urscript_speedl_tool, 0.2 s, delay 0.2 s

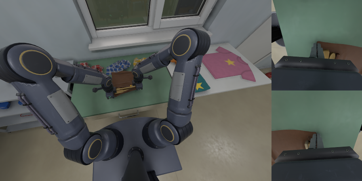R 19 654 390, 1 100 0, 18 0 -98, 2. L -183 654 318, 0 100 0, -18 0 98, 2. Base. Head -10 60. Camera 1432, 0 87 49, 100 0 0

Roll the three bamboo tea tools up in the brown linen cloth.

speedl(in_tool([0.001, 0.049, -0.002, 0.00, 0.00, 0.00]), a=5) # right
rq_move(248) # right
speedl(in_tool([0.004, -0.046, 0.003, 0.00, 0.00, 0.00]), a=5) # left
rq_move(248) # left
set_base([0.000, 0.000, 0.00])
set_head([0.00, 0.00])
